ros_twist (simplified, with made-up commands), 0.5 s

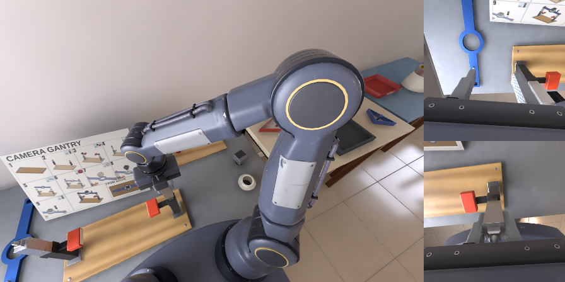R 305 12 249, 0 0 -100, -2 -100 0, 27. L 388 503 262, 0 -1 -100, -12 -99 1, 62. Base. Camera 41 -29 759, 57 -25 -78, -41 -91 0

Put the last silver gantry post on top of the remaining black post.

right_twist: {linear: {x: 0.003, y: 0.000, z: -0.022}, angular: {x: 0.00, y: -0.01, z: 0.02}}
right_gripper: {position: 0.000}
left_twist: {linear: {x: 0.000, y: 0.000, z: 0.000}, angular: {x: 0.00, y: 0.00, z: 0.00}}
left_gripper: {position: 0.062}
cmd_vel: {linear: {x: 0.000, y: 0.000}, angular: {z: 0.000}}
